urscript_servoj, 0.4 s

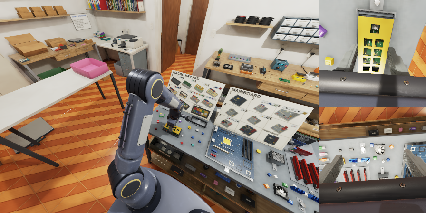R joints 18 -1 -16 91 -17 80 -32, 315 -478 268, 0 0 -100, 0 100 0, 110. L joints -22 39 -22 104 -10 41 101, 459 176 47, 0 0 -100, -100 1 0, 53. Torso joints 540. Base. Camera 42 40 695, 60 35 -71, 50 -86 0
servoj([0.3070, -0.0204, -0.2761, 1.5840, -0.3010, 1.3876, -0.5557]) # right
rq_move(0) # right
servoj([-0.3821, 0.6741, -0.3854, 1.8189, -0.1678, 0.7149, 1.7646]) # left
rq_move(132) # left
set_torso([0.540])
set_base([0.000, 0.000, 0.0000])

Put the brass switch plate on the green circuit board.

servoj([-0.3721, 0.6993, -0.3837, 1.8234, -0.1646, 0.6859, 1.7629]) # left
rq_move(97) # left
